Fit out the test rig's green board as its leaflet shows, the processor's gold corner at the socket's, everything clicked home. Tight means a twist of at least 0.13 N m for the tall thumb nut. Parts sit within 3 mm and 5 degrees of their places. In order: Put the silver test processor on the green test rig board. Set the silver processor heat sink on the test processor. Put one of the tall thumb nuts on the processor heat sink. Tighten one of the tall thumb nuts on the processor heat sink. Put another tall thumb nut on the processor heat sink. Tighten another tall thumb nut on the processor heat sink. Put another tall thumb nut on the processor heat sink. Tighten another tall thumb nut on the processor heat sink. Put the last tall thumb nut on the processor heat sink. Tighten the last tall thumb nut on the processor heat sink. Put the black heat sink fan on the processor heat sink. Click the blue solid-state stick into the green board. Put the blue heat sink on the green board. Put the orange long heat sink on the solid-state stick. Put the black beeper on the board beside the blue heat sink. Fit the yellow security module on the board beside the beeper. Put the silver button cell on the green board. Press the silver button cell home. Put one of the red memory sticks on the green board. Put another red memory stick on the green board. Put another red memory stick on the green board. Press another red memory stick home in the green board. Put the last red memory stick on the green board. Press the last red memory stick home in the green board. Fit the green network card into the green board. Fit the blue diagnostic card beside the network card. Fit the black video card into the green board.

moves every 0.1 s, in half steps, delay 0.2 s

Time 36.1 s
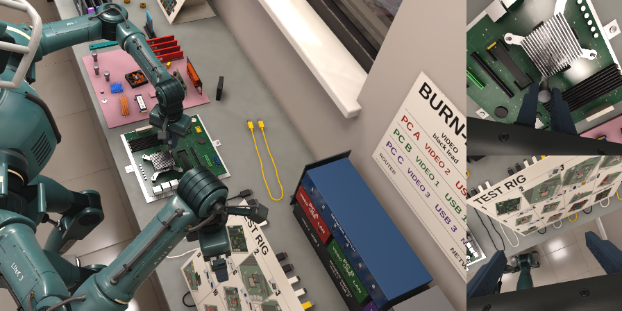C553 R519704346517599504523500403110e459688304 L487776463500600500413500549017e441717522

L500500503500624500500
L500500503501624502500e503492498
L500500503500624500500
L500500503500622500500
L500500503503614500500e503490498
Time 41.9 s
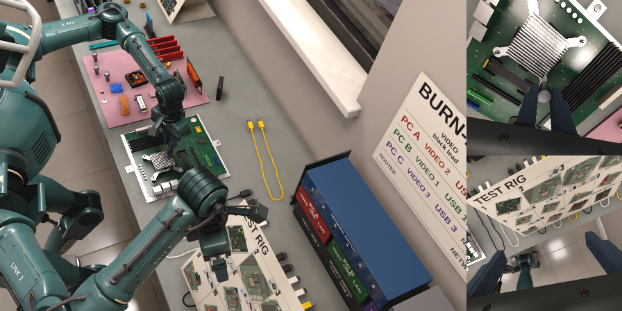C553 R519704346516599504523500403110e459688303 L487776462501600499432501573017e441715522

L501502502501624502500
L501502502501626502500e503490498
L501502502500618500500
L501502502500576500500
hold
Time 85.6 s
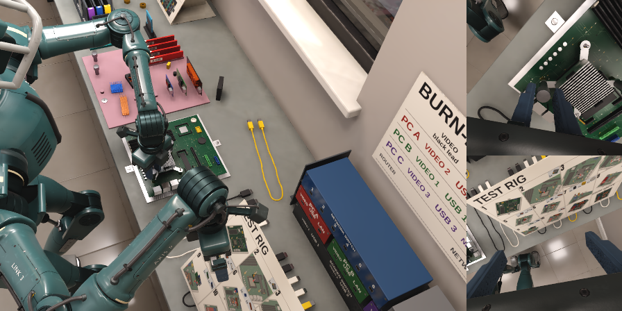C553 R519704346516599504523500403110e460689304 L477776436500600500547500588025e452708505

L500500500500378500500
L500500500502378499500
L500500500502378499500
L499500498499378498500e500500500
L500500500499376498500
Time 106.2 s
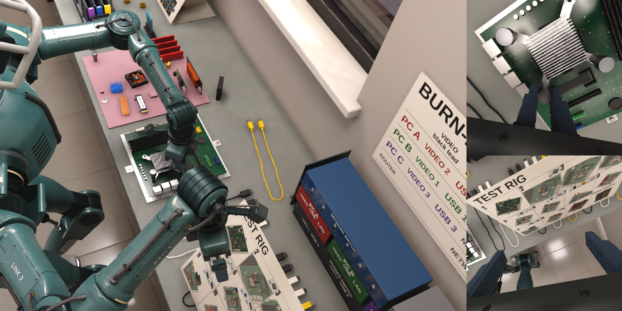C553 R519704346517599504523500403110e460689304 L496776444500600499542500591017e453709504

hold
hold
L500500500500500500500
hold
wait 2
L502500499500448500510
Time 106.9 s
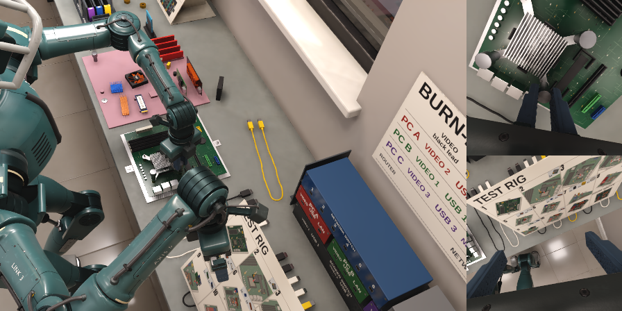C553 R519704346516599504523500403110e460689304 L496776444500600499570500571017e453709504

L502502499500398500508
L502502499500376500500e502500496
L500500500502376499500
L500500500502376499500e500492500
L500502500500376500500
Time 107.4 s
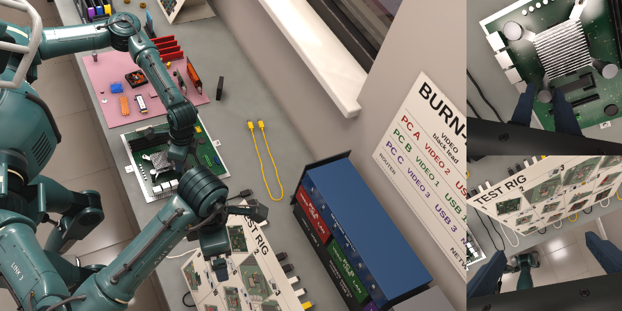C553 R519704346516599504523500403110e459688304 L496777444500600500510500600025e453710504

L501500502499374498500
L500498500499374498500e502496499
L498498501500376500500
L500498500500376500500
L500500500500374500500
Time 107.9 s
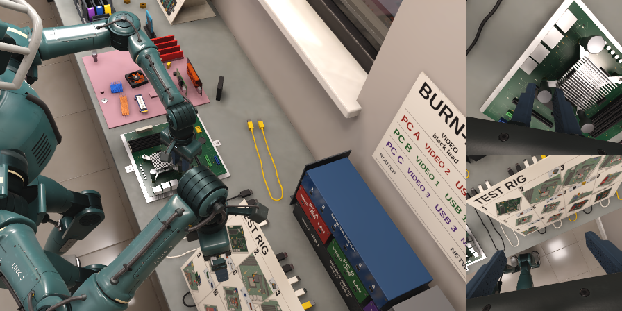C553 R519704346517599504523500403110e460689304 L496777444501600500415501552025e453709504

L500502500500374500500e502498496
L500500500500376500500
L500500500500376500500
L500500500500376500500e500502500
L500500500502374499500
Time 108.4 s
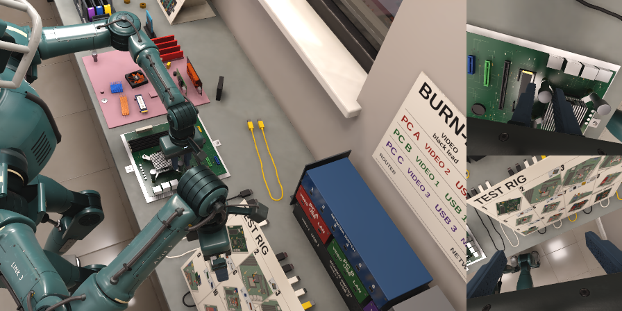C553 R519704346517599504523500403110e459688304 L496776444500600500416500446025e453709504

L499500498502374499500e500494500
L499500498499376498500
L500498500499376498500
L500500500500376500500e500498500
L500500500500374500500
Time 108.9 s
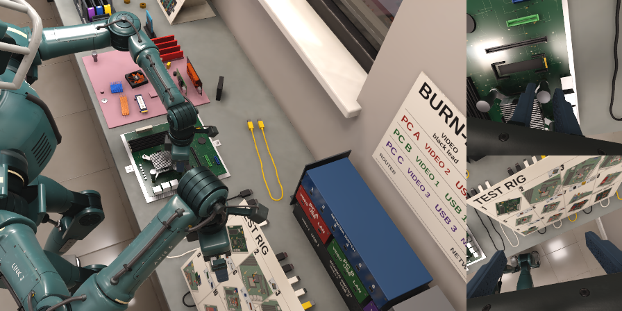C553 R519704346516599504523500403110e460689304 L496776444500600500512500401025e453709504

L500500500499374498500
L500500500499376498500e500496503
L500500500500392500475
L500498500500474500500
L500500500500564500500
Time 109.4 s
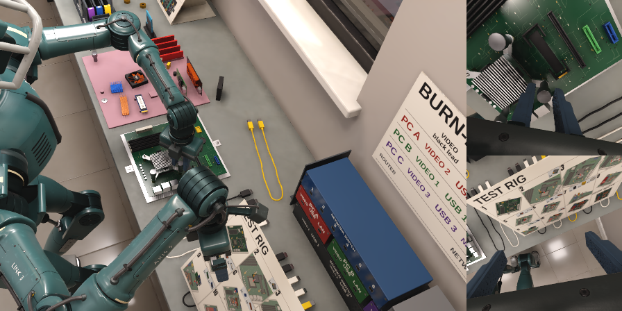C553 R519704346516599504523500403110e460689304 L496776444500600499594500466024e453709504

L502500499500614500500e502500496
L500500500500624500500
L500500500500626500500
L500500500501626502500e500500500
L500500500501626502500
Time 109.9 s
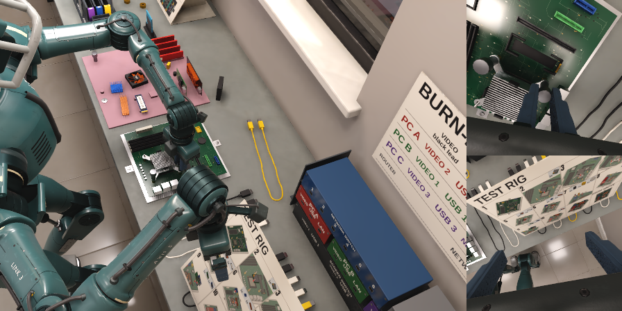C553 R519704346517599504523500403110e459688304 L496776444500600500554500416017e453709504

L500500500501624502500
L500500500501624502500e502498496
L500500500501626502500
L500500500501626502500
L500500500501624502500e502498496
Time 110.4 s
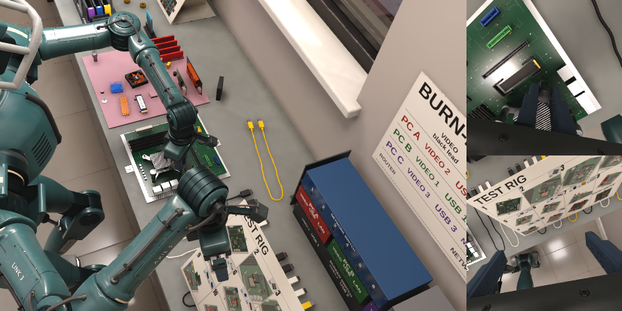C553 R519703346517599504523500403110e460689304 L496776444500600500448500415017e453710504

L501500502501624502500
L501500502501626502500
L501500502501626502500e500498500
L501502502501624502500
L501502502503624500500
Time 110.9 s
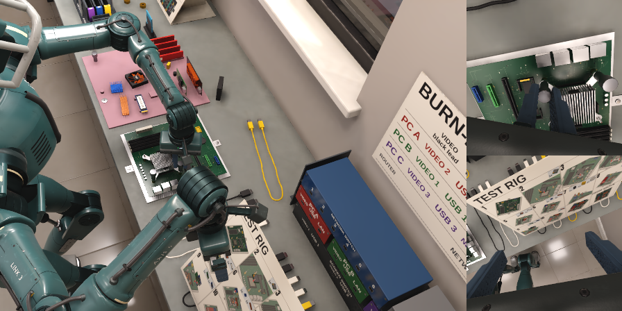C553 R519704346516599504523500403110e459688303 L496776444500600500401500510017e453710504

L501502502500624500500e502496499
L503502500500624500500
L503502500500626500500
L503502500500626500500
L502502499501624502500e502498496
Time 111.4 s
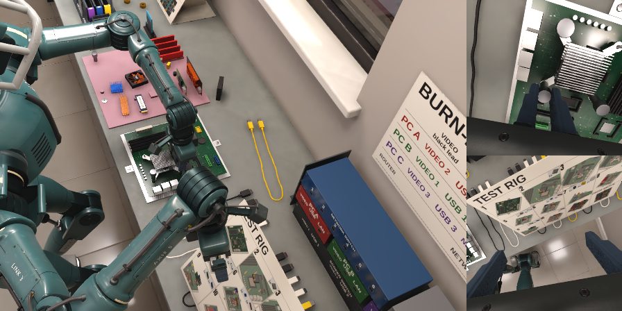C553 R519704346517599504523500403110e460689304 L496776444500600500465501594017e453709504

L502502499501624502500
L502502499500618500500
L502502499500576500500
L502502499500530500500
hold
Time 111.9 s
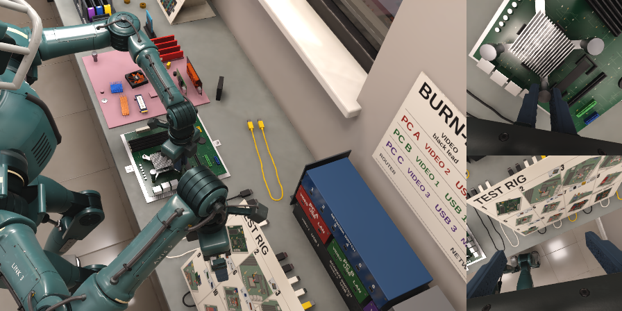C553 R519704346517599504523500403110e460689304 L496776444500600499565500576017e453710504

hold
L500500500500500500500
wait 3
L502500499500448500510
L502502499500398500508
L502502499500376497500e500496500
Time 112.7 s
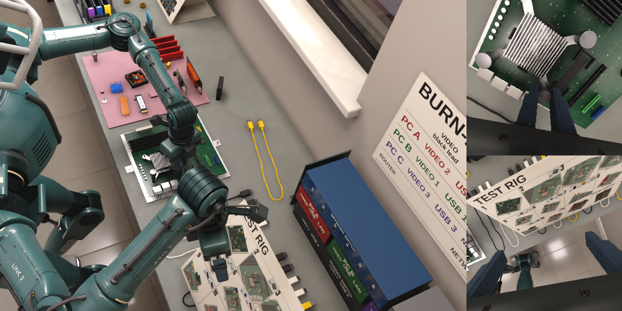C553 R519704346517599504523500403110e460689304 L496776444500600499570500571017e453710504

L500500500502376499500
L500498500500376500500
L500500500500374500500e500498500
L501500502500374500500
L500500500500376500500
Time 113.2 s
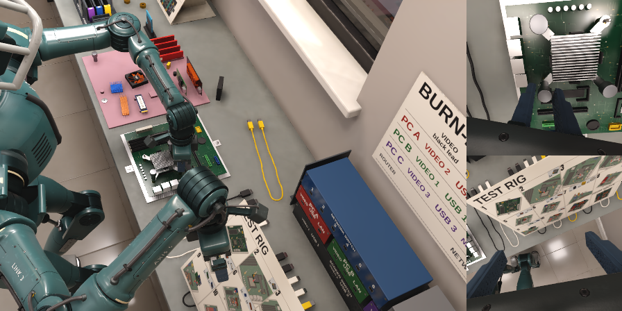C553 R519704346517599504523500403110e460689304 L496776444500600500476500597025e453710504

L500500500499376498500
L500500500502374499500e498498501
L500500500500374500500
L500500500500376500500e500492500
L498502501500376500500
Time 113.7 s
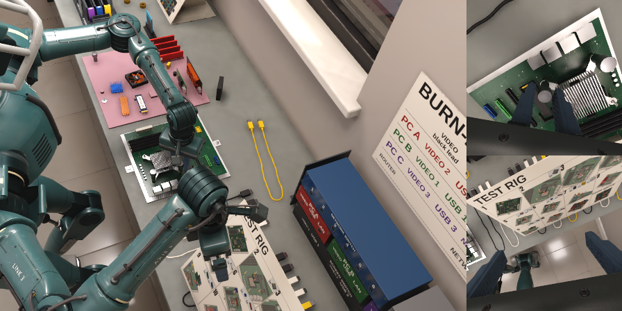C553 R519704346517599504523500403110e460689304 L496777444500600500402500521025e453711504

L500498500502376499500
L499498498500374500500
L500500500499374498500e502496499
L500500500499376498500
L500500500500376500500
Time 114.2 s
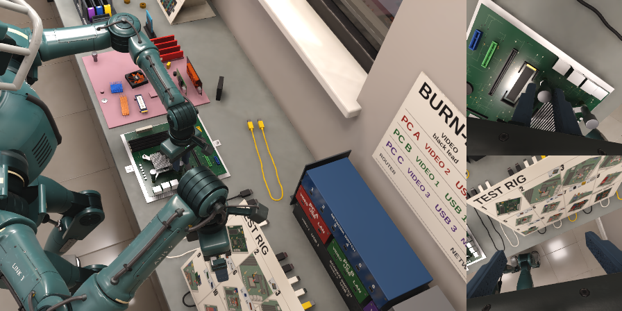C553 R519704346517599504523500403110e460689304 L496776444500600501439500421025e453711504

L500500500500374500500
L500500500500374500500e500498500
L499500498500376500500
L500500500500376500500
L500502500500376500500e498500504
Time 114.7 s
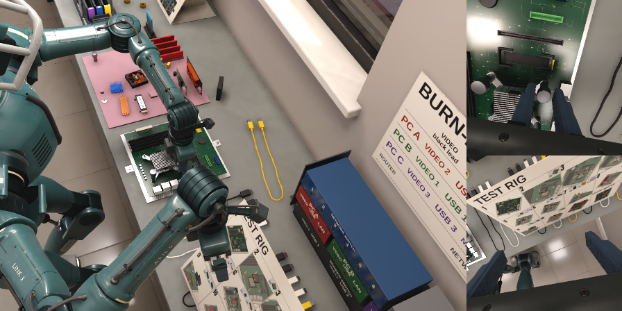C553 R519704346517599504523500403110e460689304 L496776444499600500545500411025e453710504

L500500500500392497475
L500498500502474499500
L500498500500564500500
L500498500500614500500e500496500
L500498500500624500500
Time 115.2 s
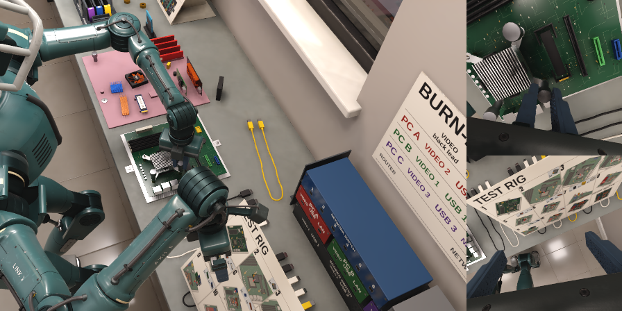C553 R519704346516599504523500403110e460689304 L496777444500600500597500474018e453710504

L501498502501626502500
L501498502501626502500e502500496
L501498502501624502500
L503498500501624502500
L503498500501624502500e502498496
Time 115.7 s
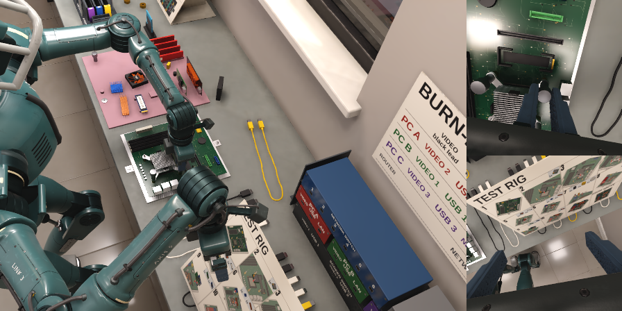C553 R519704346517599504523500403110e460689304 L496777444500600500523500403017e453711504

L502498499501626502500
L502498499501626502500
L502498499500626500500e500498500
L502498499500624500500
L502498499500624500500
